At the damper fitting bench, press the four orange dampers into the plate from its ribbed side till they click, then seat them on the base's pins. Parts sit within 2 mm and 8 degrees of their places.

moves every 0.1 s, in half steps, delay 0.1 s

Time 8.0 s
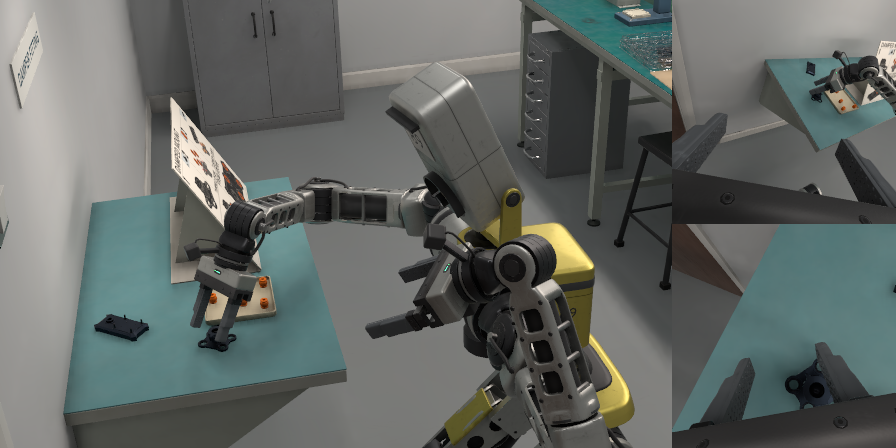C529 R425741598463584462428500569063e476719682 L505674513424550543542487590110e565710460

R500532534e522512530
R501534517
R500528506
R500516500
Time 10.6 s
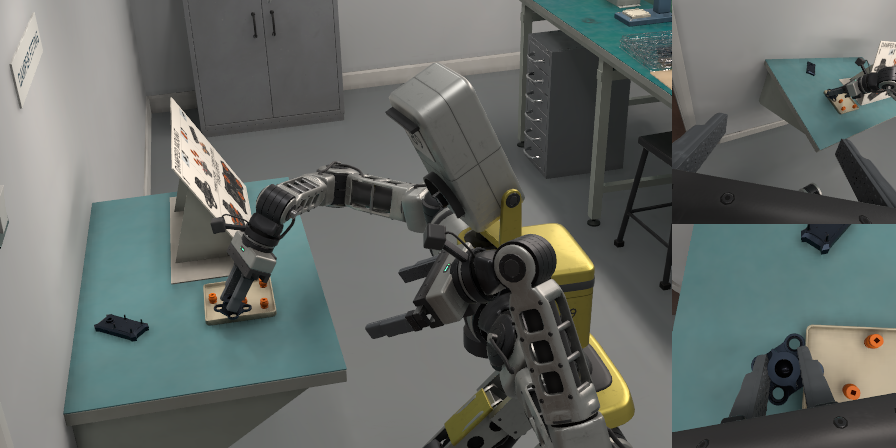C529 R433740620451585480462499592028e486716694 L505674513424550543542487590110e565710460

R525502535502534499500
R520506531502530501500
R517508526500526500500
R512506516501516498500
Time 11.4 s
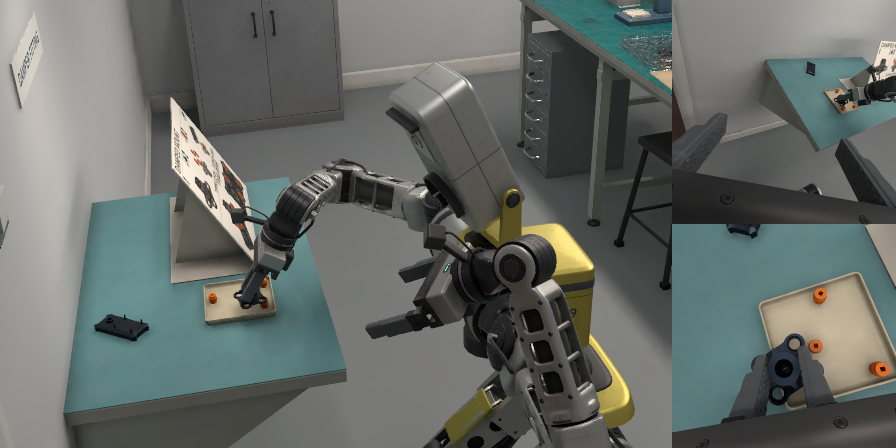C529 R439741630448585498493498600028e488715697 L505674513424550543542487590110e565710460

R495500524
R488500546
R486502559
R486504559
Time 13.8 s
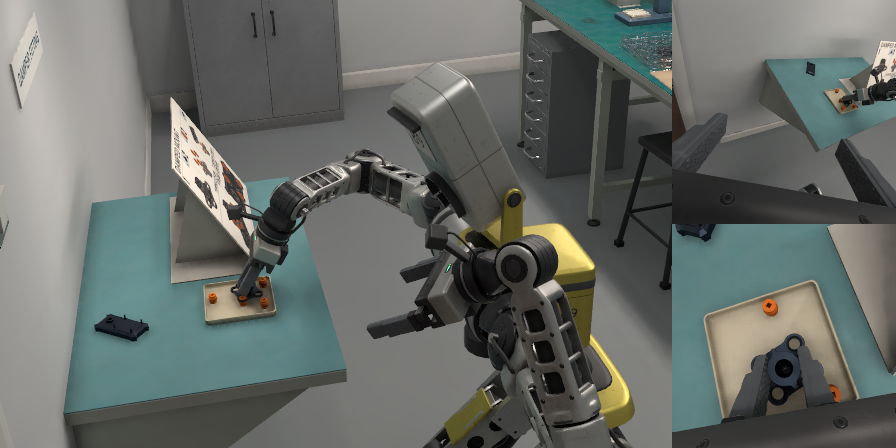C529 R436747645449586497493499600028e501715707 L506674513424550543542487590110e565710460

R500496500502500501500
R500486500502500501500
R500472500
R502468499
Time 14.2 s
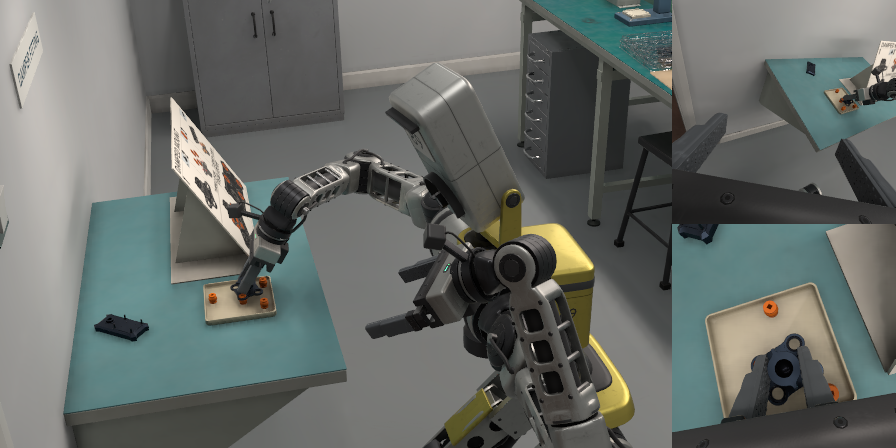C529 R436745645448585499493497600028e500715707 L505674513424550543542487590110e565710460

R509474497498506501500
R519486493496512501500
R523494492496514501500
R523500492498512501500
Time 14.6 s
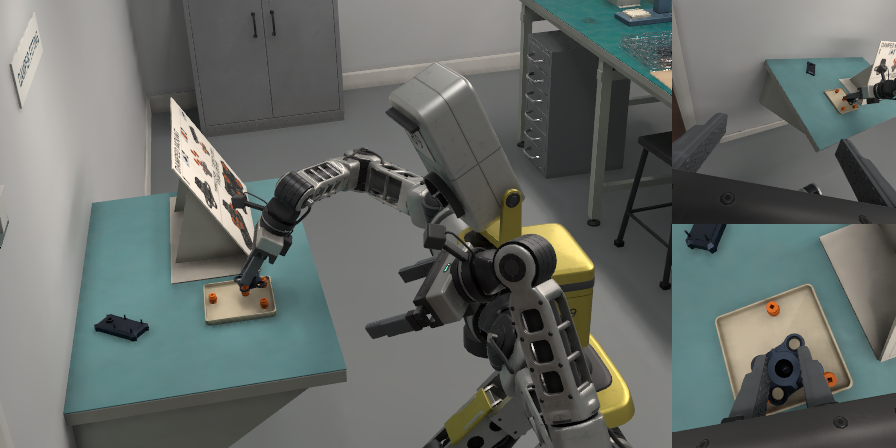C529 R439741644447585500499500600028e499714706 L505674513424550543542487590110e565710460

R514502496498508501500
hold
R502500501
hold
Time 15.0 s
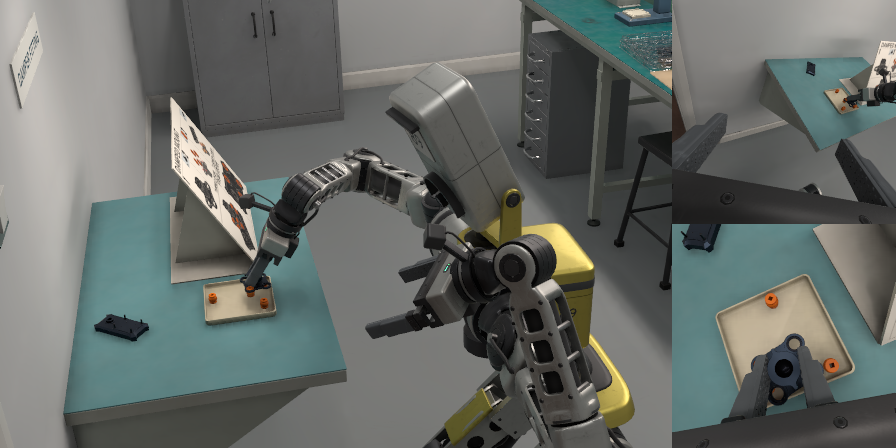C529 R441741644447585501504501600028e499714706 L505674513424550543542487590110e565710460

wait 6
R501502498
hold
hold
hold
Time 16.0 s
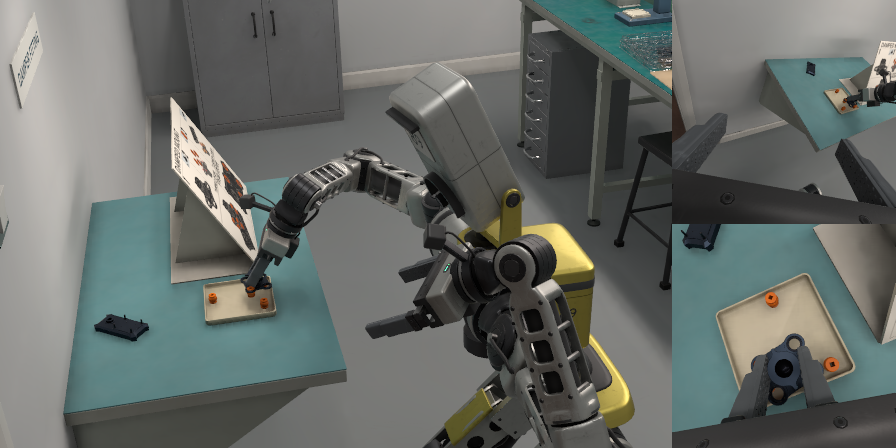C529 R441741644447585501504501600028e499714706 L505674513424550543542487590110e565710460

R499500516
R499502531501500498500
R499508531
R500514521
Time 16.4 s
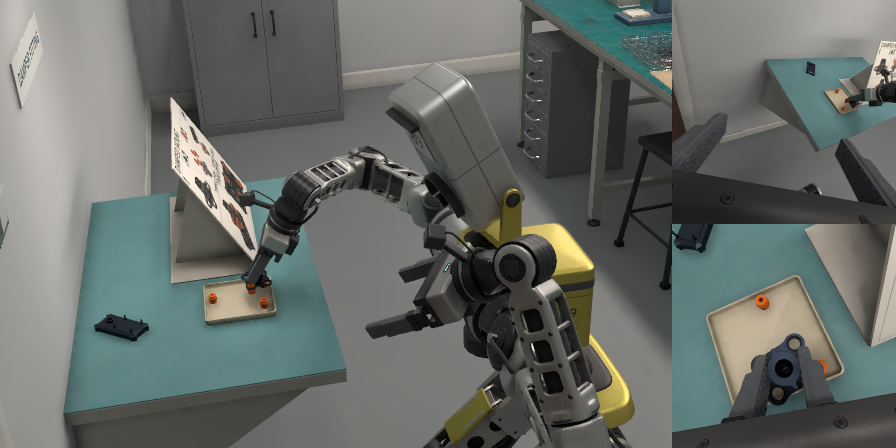C529 R441741648447585501504501600028e502713708 L505674513424550543542487590110e565710460

R499516510
R499514504
R500514500
R502514501
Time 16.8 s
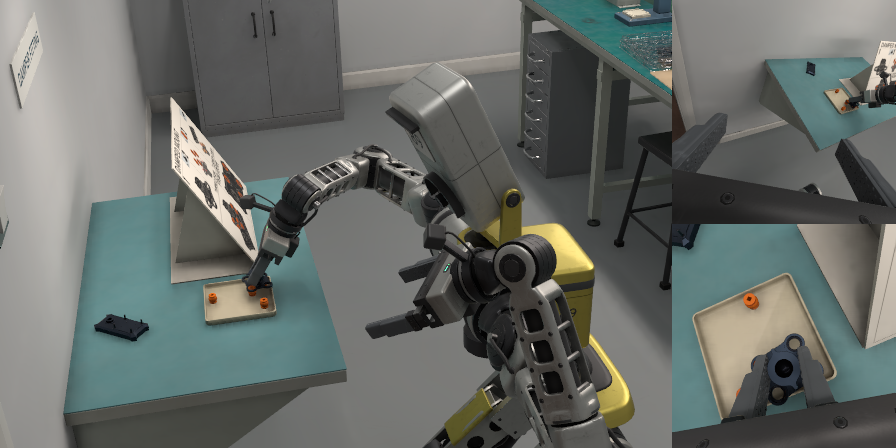C529 R441744650447585502504501600028e505714710 L505674513424550543542487590110e565710460

R500512500
R500510500
R501508498
hold
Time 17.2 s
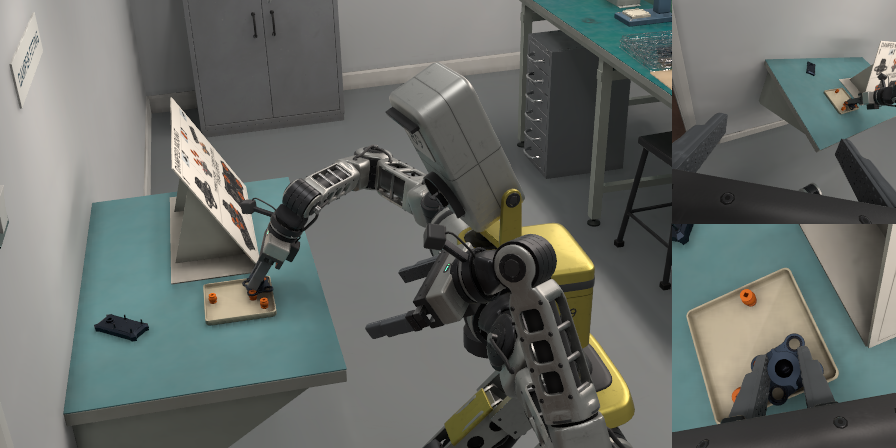C529 R441747650447585502504501600028e505714710 L505674513424550543542487590110e565710460

hold
R500504500
R500508500
R502516501501500498500
R502522499499500496500
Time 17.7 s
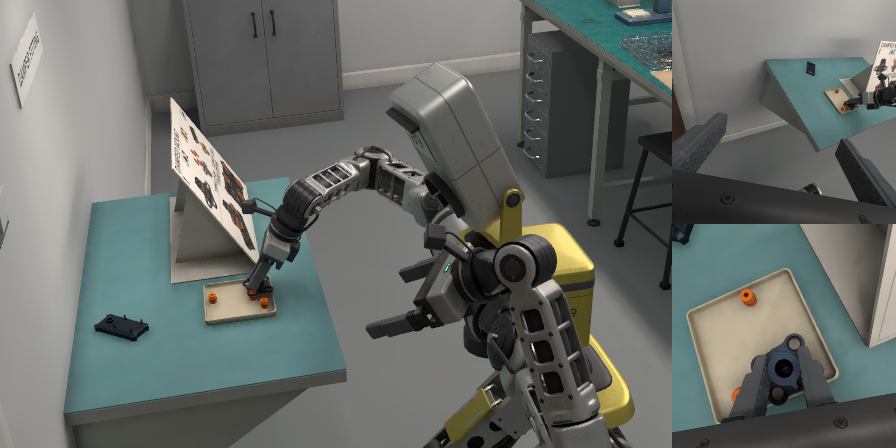C529 R441747650447585502504500600028e505714710 L506674513424550543542487590110e565710460

R504528499
R504528499
R504530501
R502524501
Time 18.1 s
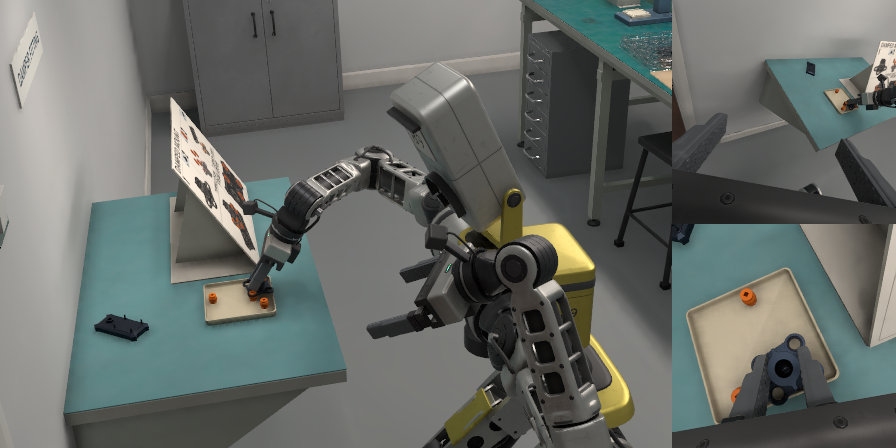C529 R441747649446584502504500600028e506715710 L506674513424550543542487590110e565710460

R502514501500500494500
R500504500499500496500
R500492500
R500480500500500500500
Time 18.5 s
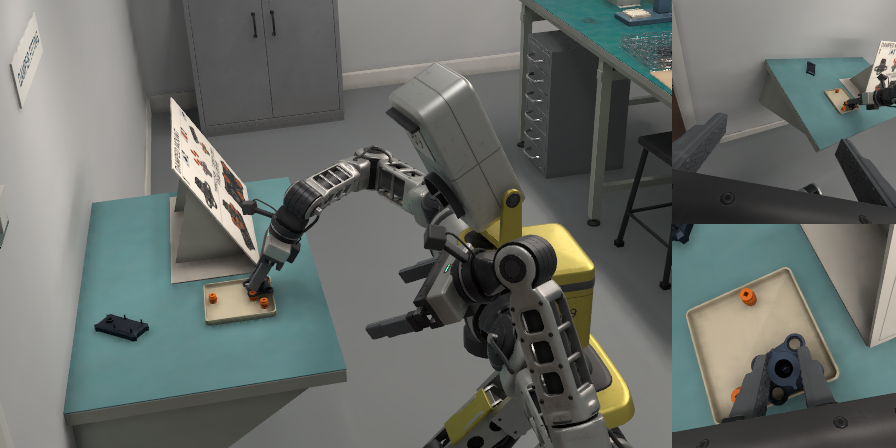C529 R441747649447585502504500600028e505715710 L505674513424550543542487590110e565710460

R500468500
R513470491502498501500
R538476478502496501500
R556486469504494501500
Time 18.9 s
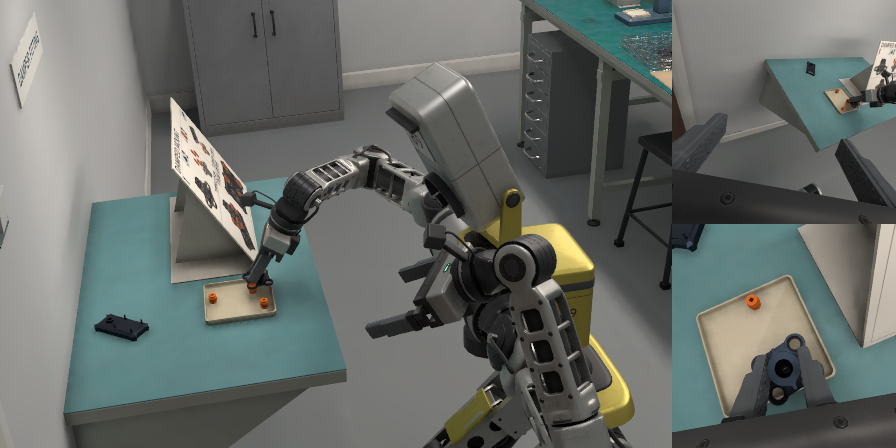C529 R442742649447585502503500600028e504714709 L505674513424550543542487590110e565710460

R557498469504494501500
R541506477502494499500
R518506489
hold
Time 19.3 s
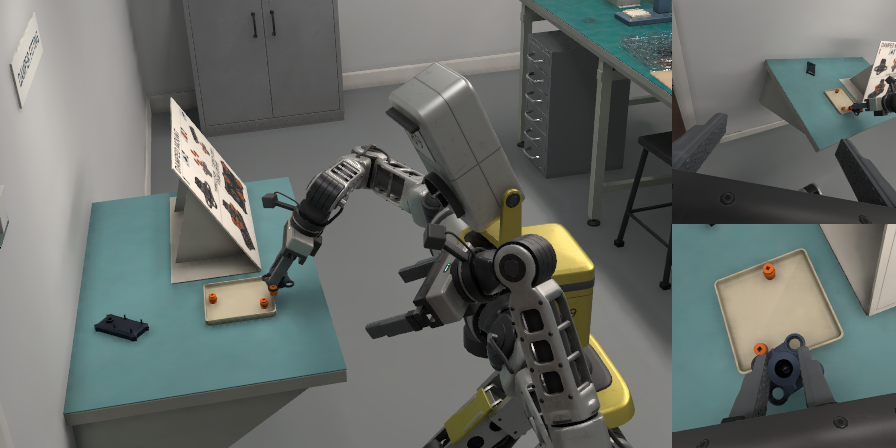C529 R453741643446584502499497600028e503713709 L505674513424550543542487590110e565710460

hold
hold
R478500495e488496492
R457502489499500502500
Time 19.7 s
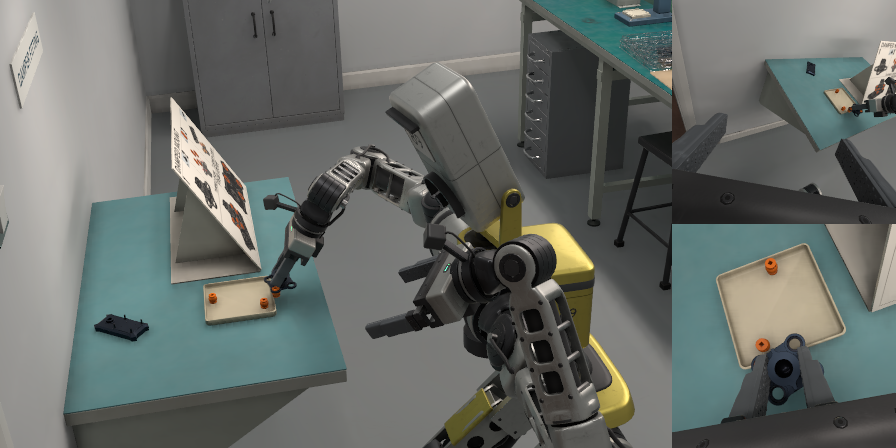C529 R453741642447585501498497600028e503713708 L505674513424550543542487590110e565710460

R446502486
R448502486
R457506489
R473512494498500501500
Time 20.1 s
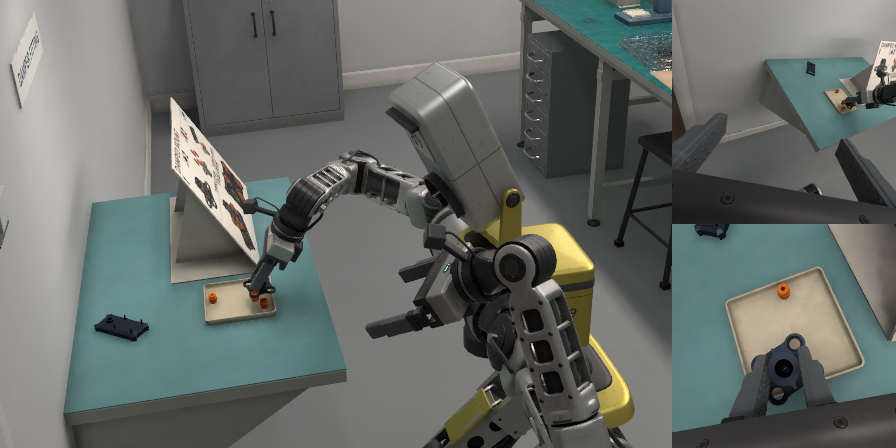C529 R443741640447585501498498600028e497714705 L505674513424550543542487590110e565710460

R488514498
R496514499
R500514500
R500514500
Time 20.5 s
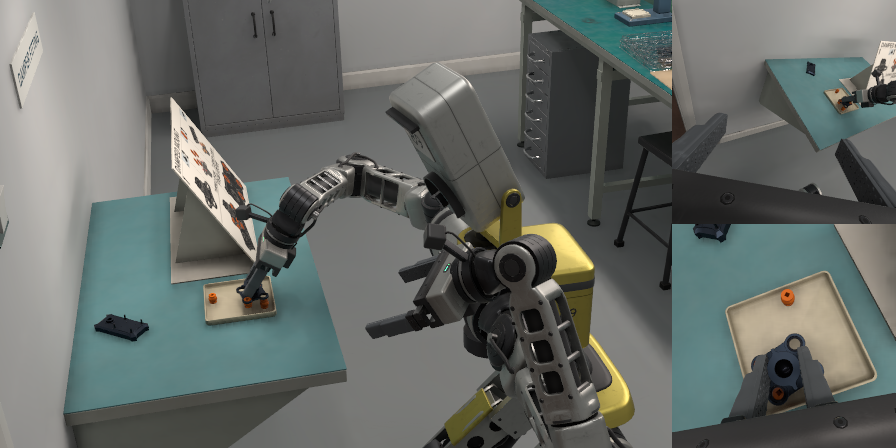C529 R439745639446584500498499600028e496716704 L505674513424550543542487590110e565710460

R500512500
R500512500
hold
hold
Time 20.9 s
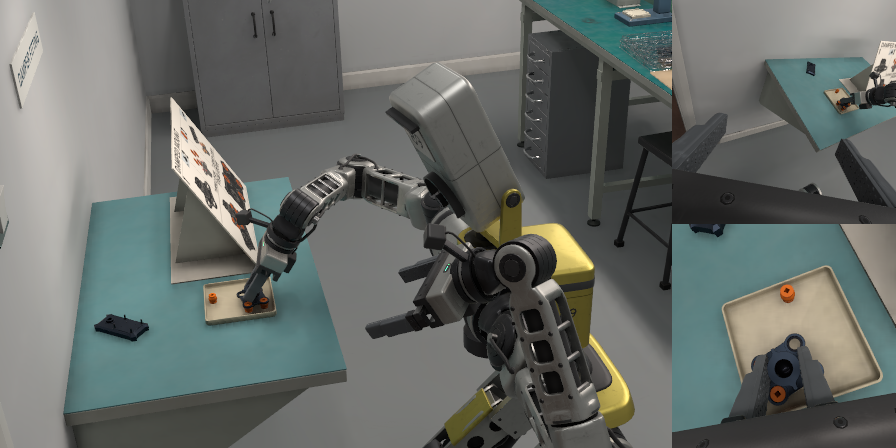C529 R439747639446584500498499600028e496716704 L505674513424550543542487590110e565710460

hold
hold
R502516501501500498500
R504528501
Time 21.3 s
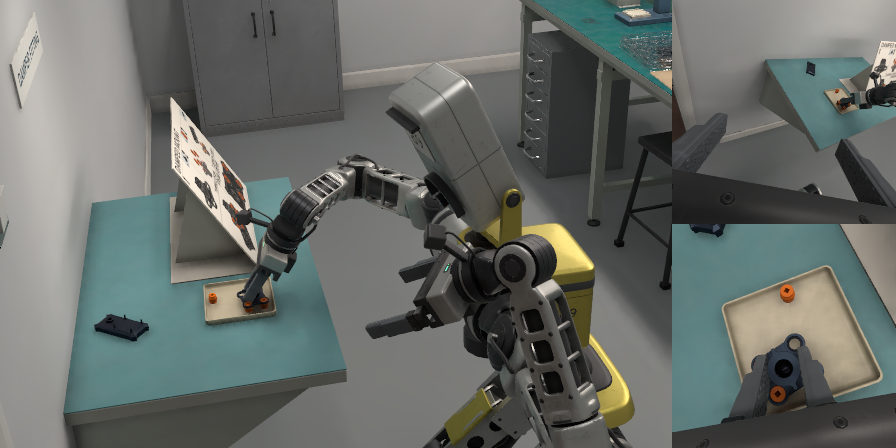C529 R439747639446584500498499600028e496716704 L505674513424550543542487590110e565710460

R506538500501500496500
R506546500
R506548500503500490500
R506546500
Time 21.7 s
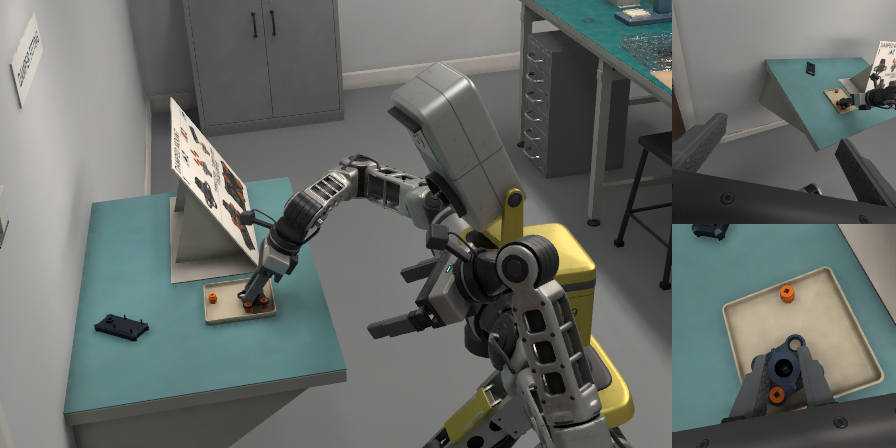C529 R439747639443582500499499600028e497717705 L506674513424549543542487590110e565710460

R504532501502500488500
R502516501501500490500
R502500501502500492500
R502486501
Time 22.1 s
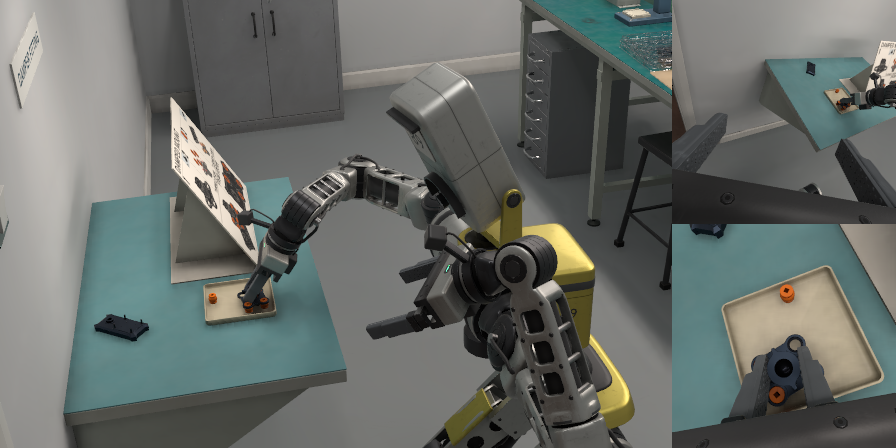C529 R439747639445584500499500600028e497717704 L505674513424550543542487590110e565710460

R500472500
R496466499
R482474499498500499500
R466484500496500499500
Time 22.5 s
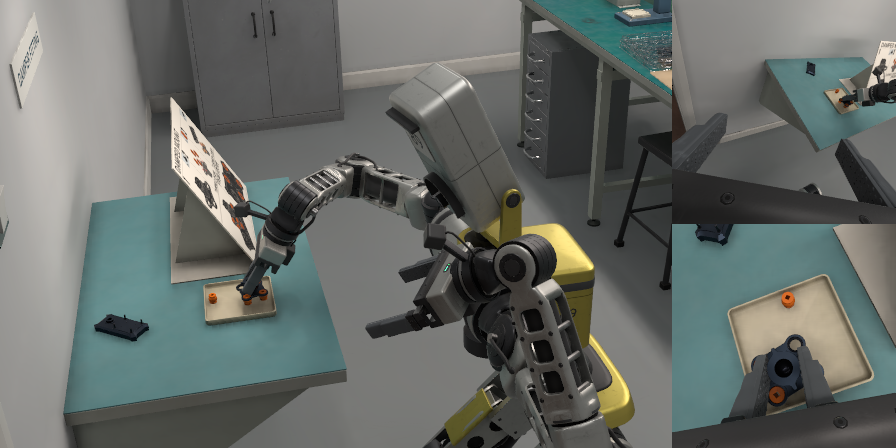C529 R439742639447585500499499600028e495716703 L505674513424550543542487590110e565710460

R458494502497500497500
R462500501497500497500
R479502500
R494502500
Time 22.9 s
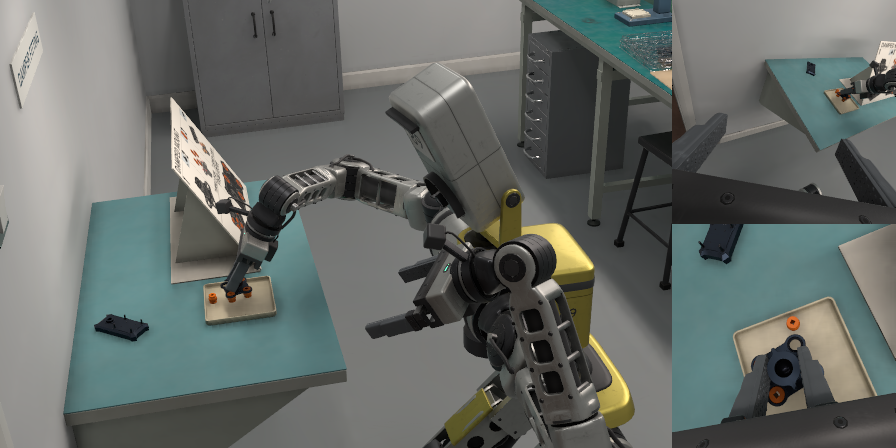C529 R431741639449586498499501600028e492715701 L505674513424550543542487590110e565710460

hold
hold
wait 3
R483502501501496504500
R466502502500492506500e500496500
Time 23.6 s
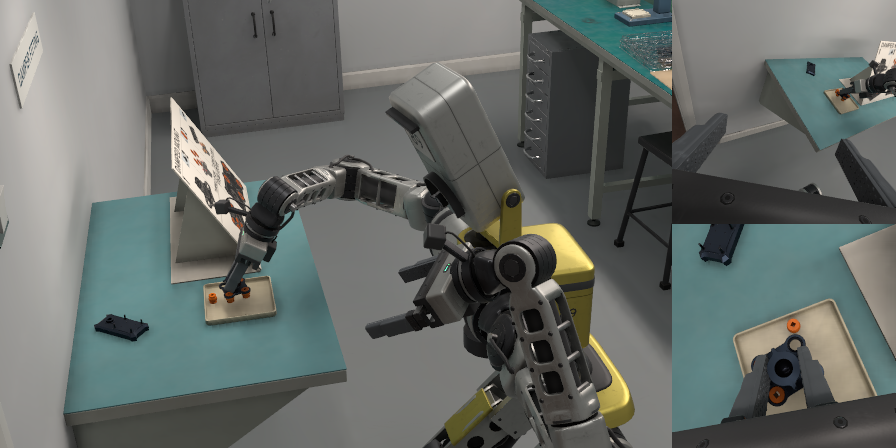C529 R430741639448585498498501600028e492716701 L505674513424550543542487590110e565710460

R468508503501492504500
R479512502
R489516501501498502500
R496516501
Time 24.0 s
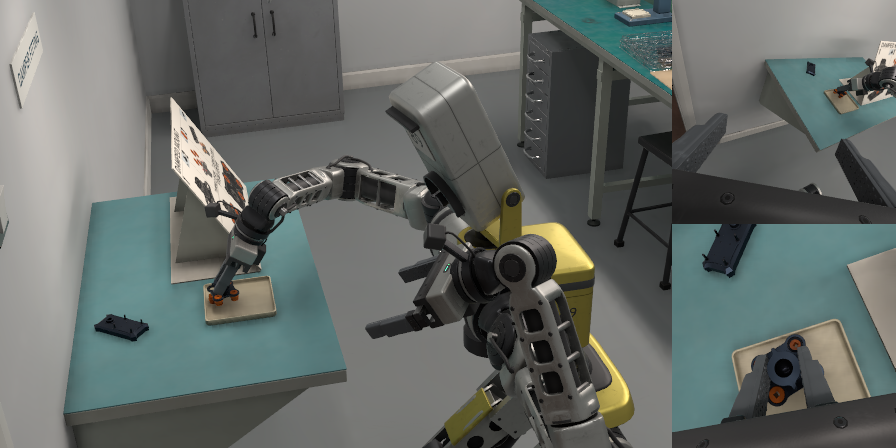C529 R424743640446584496494500600028e492716700 L505674513424550543542487590110e565710460

R500516500
R500514500
R500512500
R500510500
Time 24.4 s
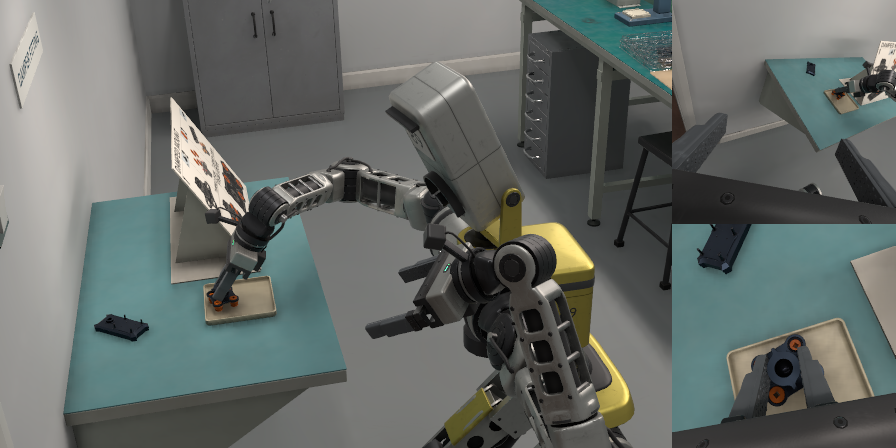C529 R424746640445584496493500600028e492717701 L505674513424550543542487590110e565710460

R502508501
hold
hold
hold
R500514500500500494500
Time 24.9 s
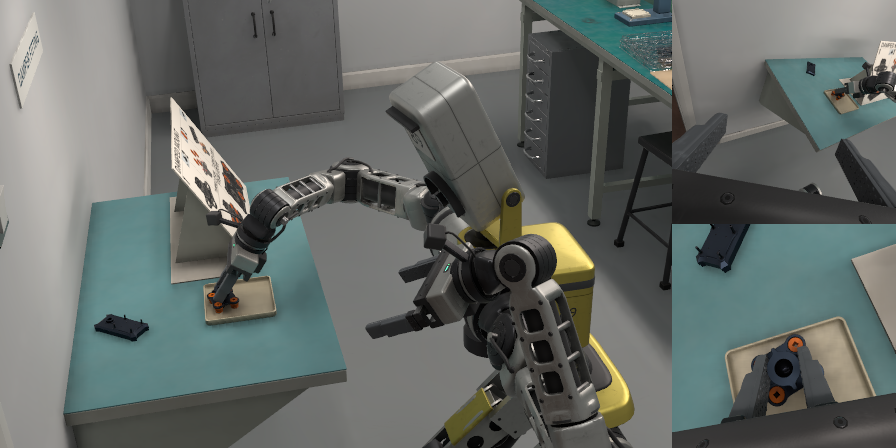C529 R424747640445583496493500600028e493717701 L505674513424550543542487590110e565710460

R500524500499500489500
R500534500500500487500
R500540500500500485500
R499540502
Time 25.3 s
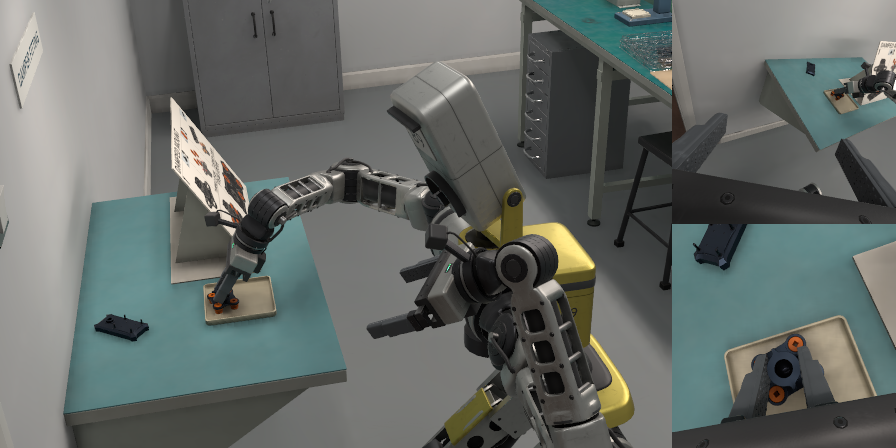C529 R424747640447584496493500600028e492717700 L506674513424550543542487590110e564710460

R499538502
R499526502501500496500
R499512502500500500500
R500496500499500502500
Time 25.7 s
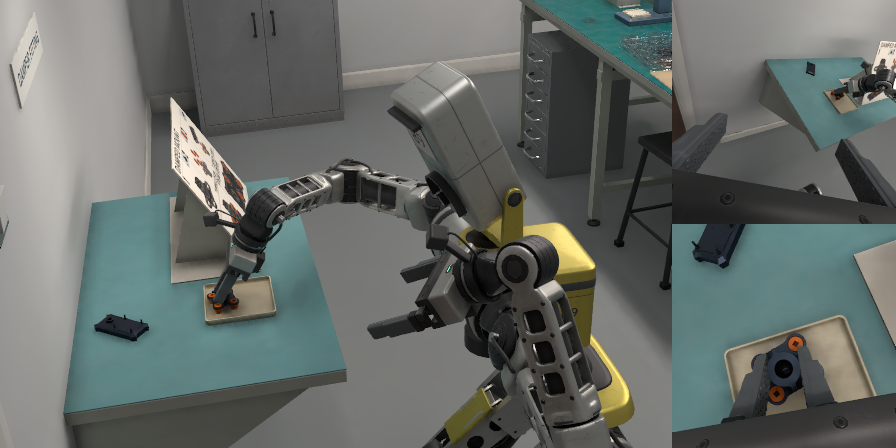C529 R424747640447585496493500600028e492717700 L506674513424550543542487590110e564710460

R500480500501500504500
R500466500
R500464500
R500478500
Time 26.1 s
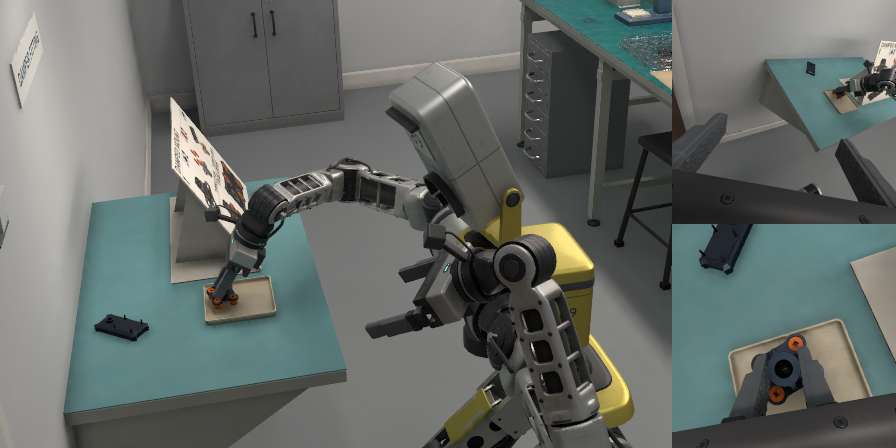C529 R424744640446584496493500600028e492717700 L505674513424550543542487590110e565710460

R500492500
hold
hold
R482494490500490500500
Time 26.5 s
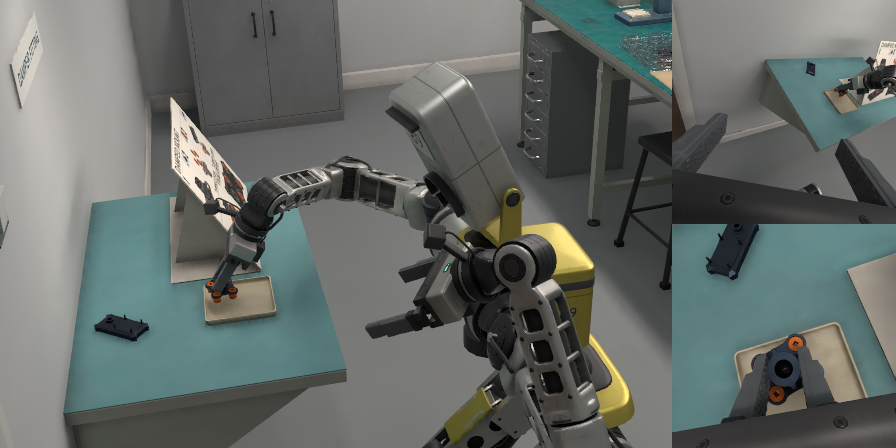C529 R424741640446584496493500600028e491716700 L505674513424550543542487590110e565710460

R467488479500478500500
R456484472500472500500
R451484468500468500500
R448488465500466500500
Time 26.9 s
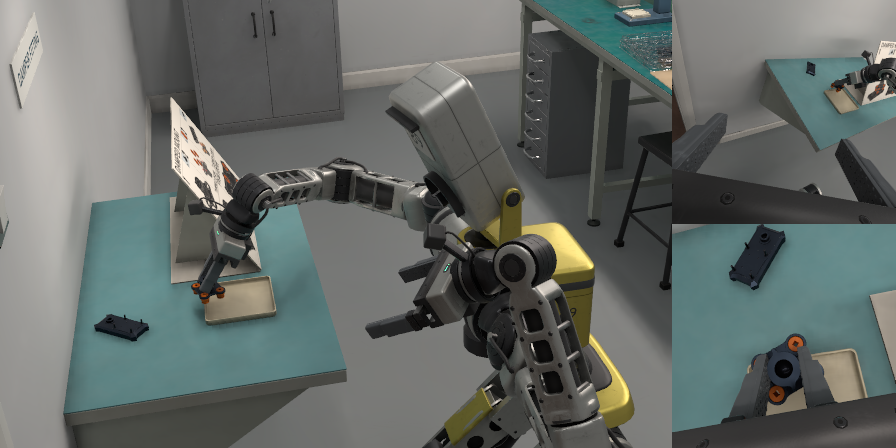C529 R418739636447584489480500598028e488715697 L505674513424550543542487590110e565710460

R447492467500468500500
R447496467500468500500
R447500467500466500500
R449504468500466500500
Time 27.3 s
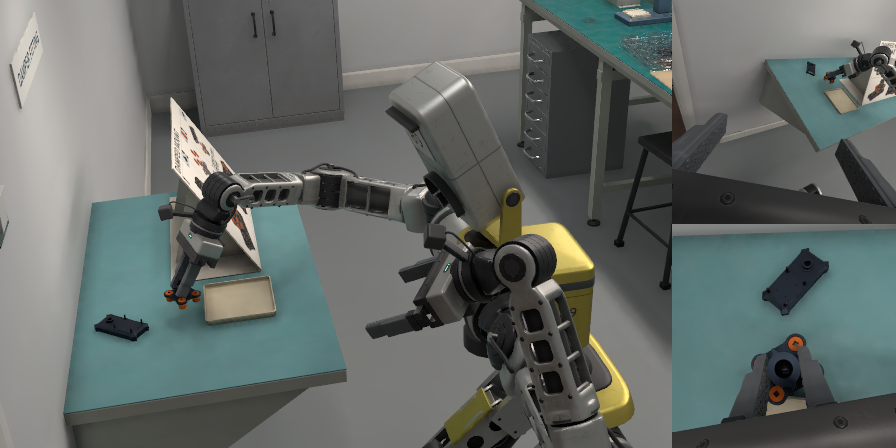C529 R405737628453585475454500589028e481715689 L505674513424550543542487590110e565710460

R453506469500468500500
R458510473500470500500
R467510479499474502500
R481506488499486502500
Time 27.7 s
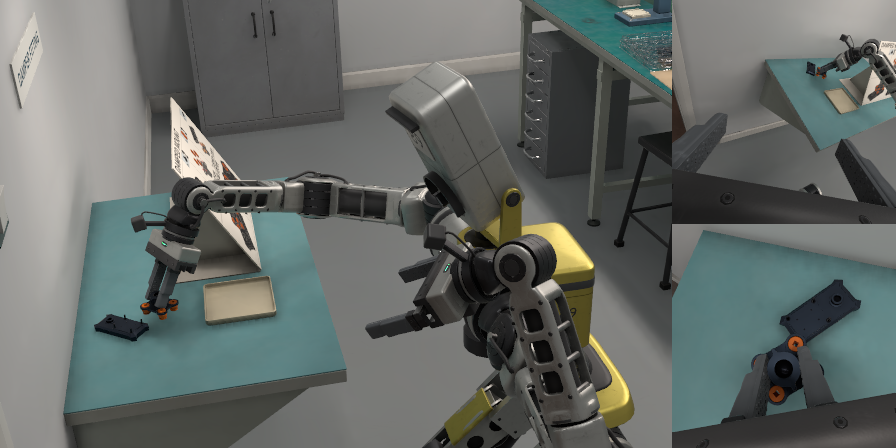C529 R396739622461585465434501575028e475715680 L505674513424550543542487590110e565710460

hold
hold
R500502500500500500500
R500502500
R496500501
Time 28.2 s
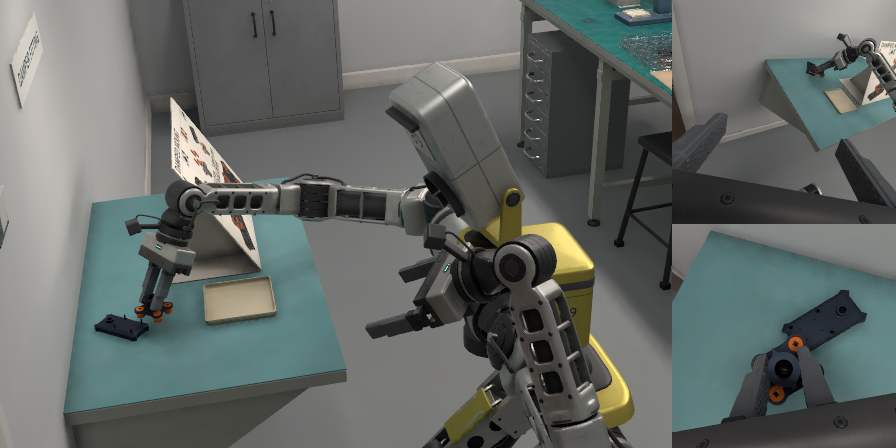C529 R394739621462585463431500573028e474715677 L505674513424550543542487590110e565710460

R477498499
R459498498
R449498497502498499500
R449498497
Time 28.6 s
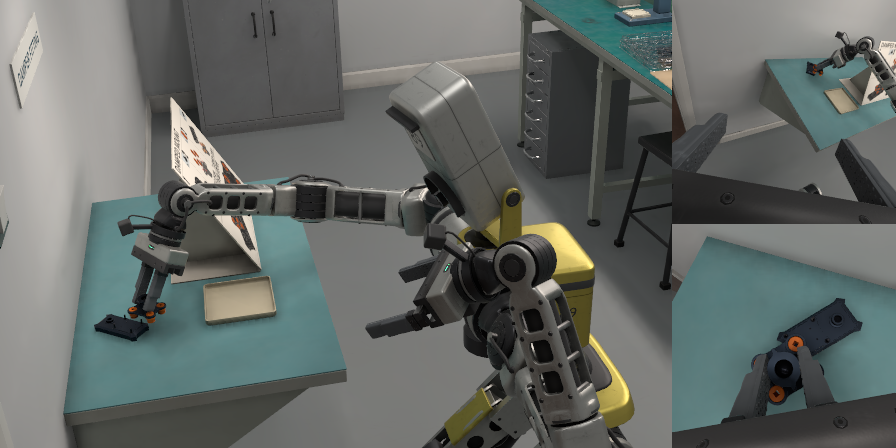C529 R389739621462585463431501572028e471714673 L505674513424550543542487590110e565710460

R459504496
R473510498
R487512500
R496510501
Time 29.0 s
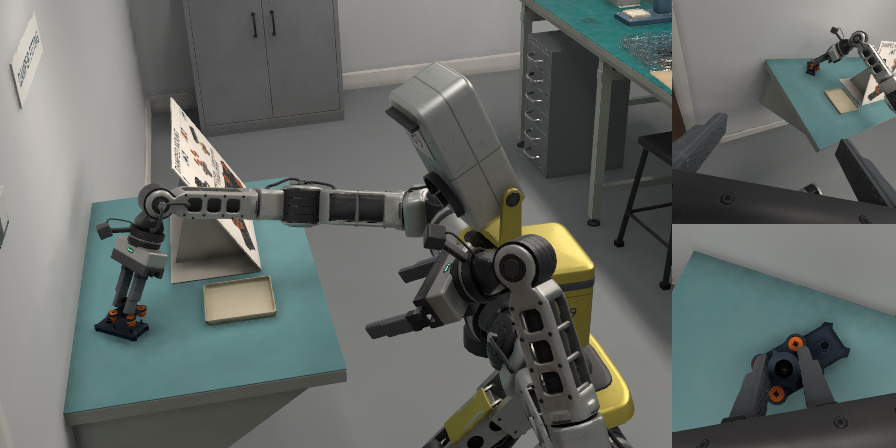C529 R381740620463585463430501572028e468711662 L505674513424550543542487590110e565710460

R500512500
R500512500
R500512500
R499512502
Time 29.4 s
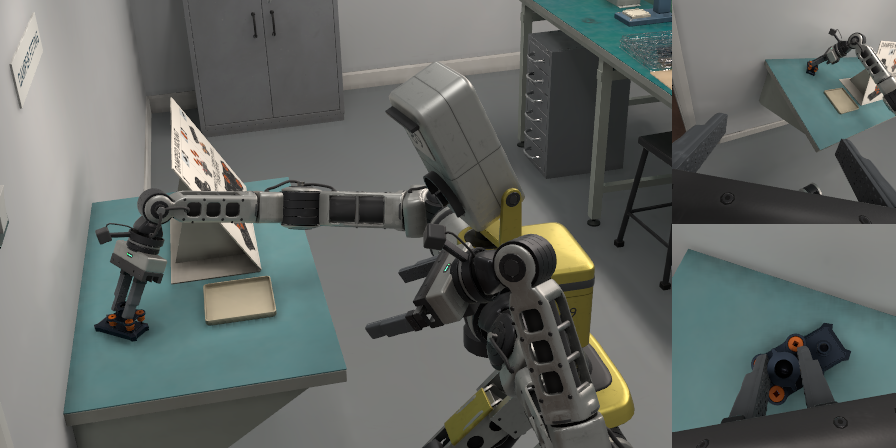C529 R380742620463585464430500572028e468712662 L505674513424550543542487590110e565710460

R499512502
R500510500
hold
R500506500
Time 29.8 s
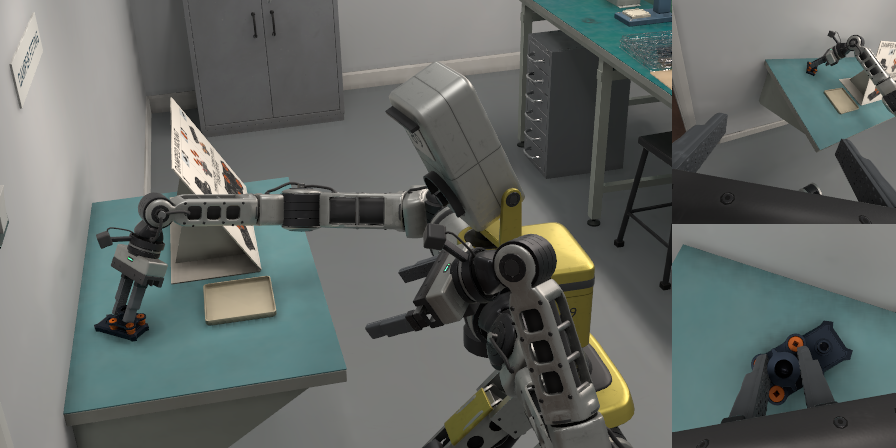C529 R380745620463585464431500572028e468713662 L505674513424550543542487590110e565710460

hold
hold
R500504500500500500527
R500502500500500500540
R501500498501500498540
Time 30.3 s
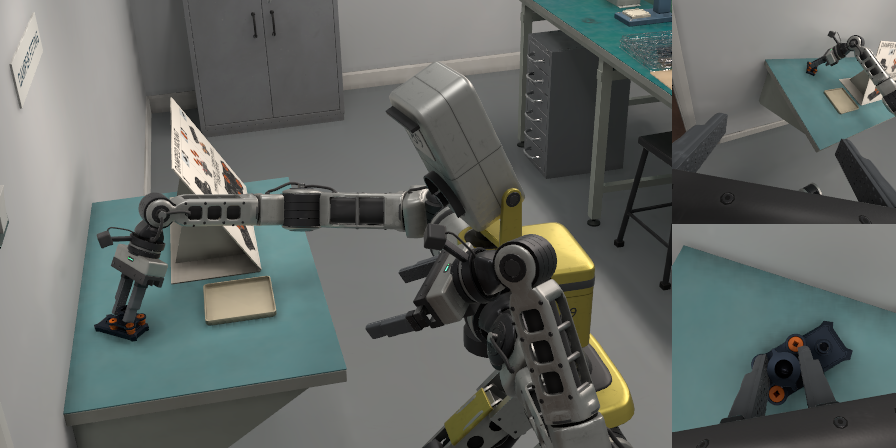C529 R380744620462585463431500572029e468713663 L505674513424550543542487590110e565710460

R500494500501500498519
R502472501
R503450503
R508428507
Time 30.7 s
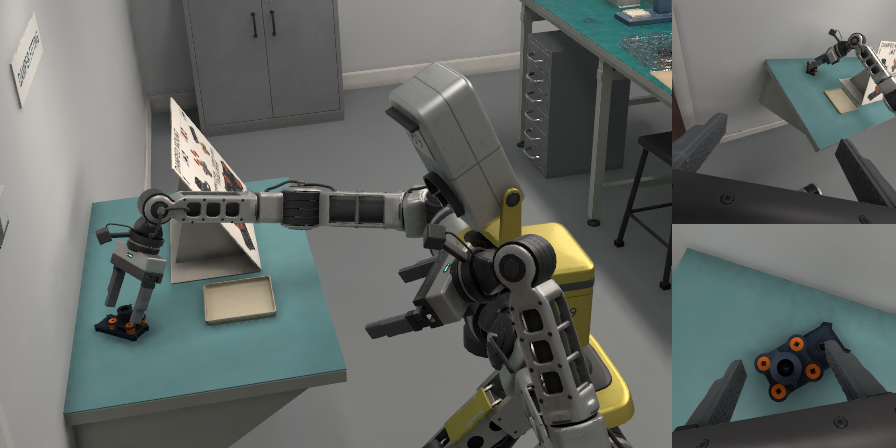C529 R381741620463585463431501572080e468712662 L505674513424550543542487590110e565710460

R511418512
R514428515
R514448515
R510474509
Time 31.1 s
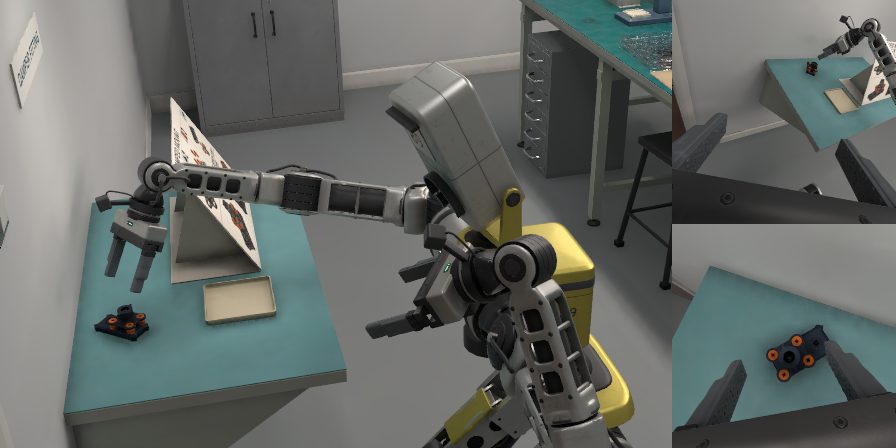C529 R383727622463585463431501572080e468704663 L505674513424550543542487590110e565710460

hold
hold
hold
hold
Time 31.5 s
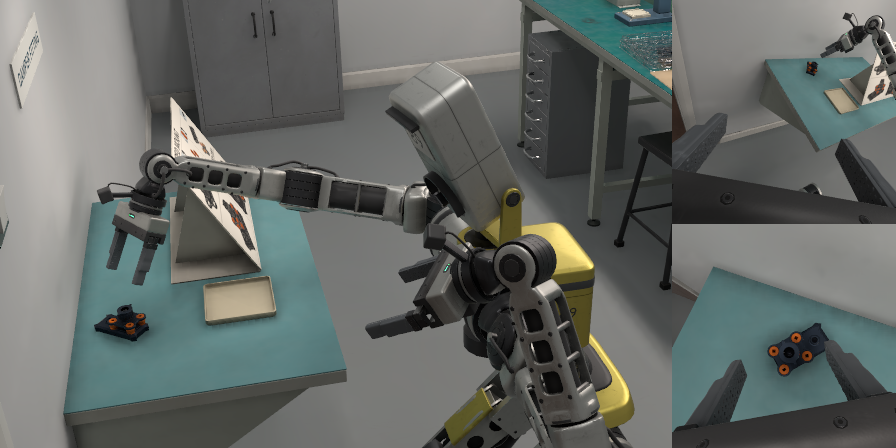C529 R384723624463585463431501572080e469702664 L505674513424550543542487590110e565710460

hold
hold
hold
hold
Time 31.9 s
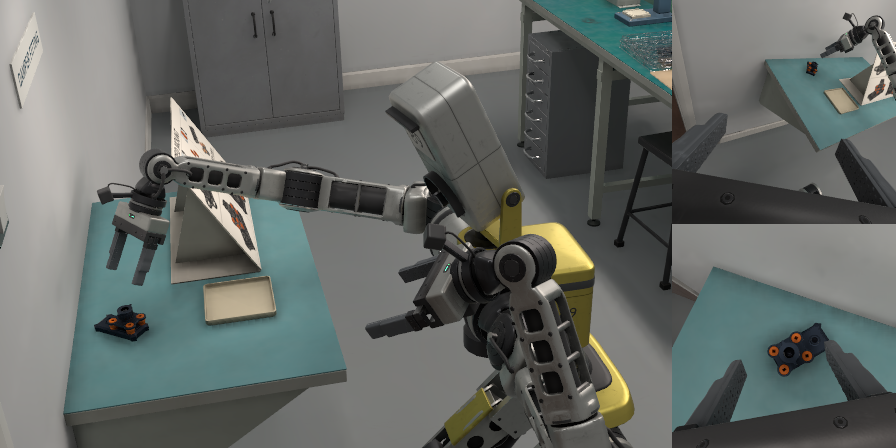C529 R384723624463585463431501572080e469702664 L505674513424550543542487590110e565710460

hold
hold
hold
hold
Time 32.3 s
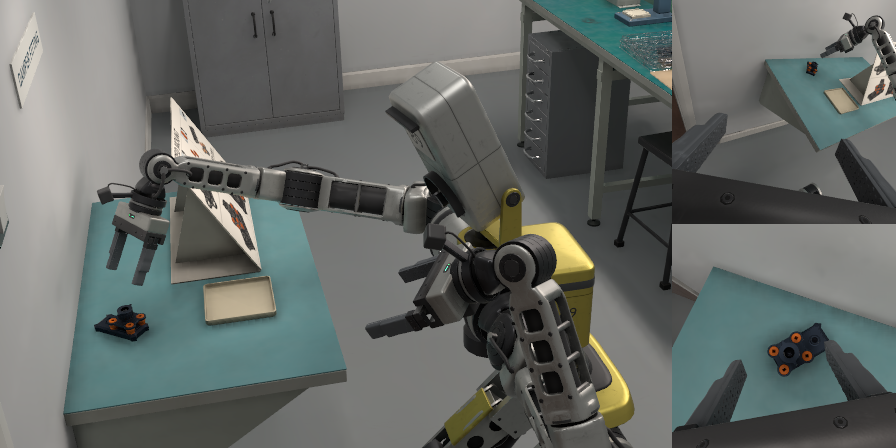C529 R384723624463585463431501572080e469702664 L505674513424550543542487590110e565710460

done
